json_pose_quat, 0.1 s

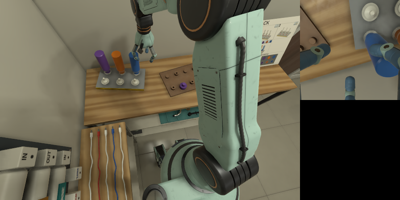R 530 94 1011, -1 0 -100, 82 58 0, 68, tips 0 -42 146, 36 21 146, -36 21 146. Base. Head -14 64. Camera 32 194 1507, 42 -11 -90, -25 -97 0
{"arm": {"position": [0.530, 0.094, 1.011], "rotation": [0.003, -0.460, -0.888, 0.001], "gripper": 0.068, "thumb": [0.000, -0.042, 0.146], "index": [0.036, 0.021, 0.146], "middle": [-0.036, 0.021, 0.146]}, "base": [0.000, 0.000, 0.000], "head": [-0.251, 1.119]}

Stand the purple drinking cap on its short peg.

{"arm": {"position": [0.498, 0.055, 0.990], "rotation": [0.003, -0.502, -0.865, 0.000], "thumb": [0.000, -0.043, 0.146], "middle": [-0.037, 0.022, 0.146]}}
